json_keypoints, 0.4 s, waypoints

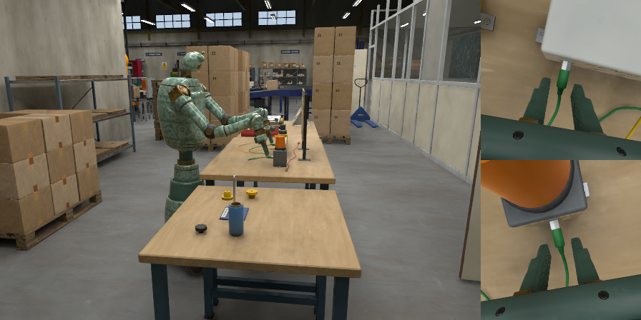R 611 -310 936, 32 0 -95, -1 -100 -1, 28. L 610 91 934, 34 1 -94, 2 -100 0, 28. Base. Camera 787 -2437 1406, -15 96 -23, 99 16 -1
{"right": {"points": [572.2, -310.9, 1050.1, 611.0, -286.3, 936.6, 610.7, -334.4, 936.3]}, "left": {"points": [569.2, 90.6, 1046.8, 610.2, 67.3, 933.9, 609.3, 115.4, 933.9]}, "base": [0.0, 0.0, 0.000]}

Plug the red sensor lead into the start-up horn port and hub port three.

{"right": {"points": [557.8, -321.0, 1068.1, 601.0, -302.0, 955.2, 583.6, -346.6, 951.2]}, "left": {"points": [539.5, 142.0, 1077.4, 587.9, 129.4, 965.7, 575.3, 175.8, 965.3]}, "base": [0.2, 0.0, 0.000]}
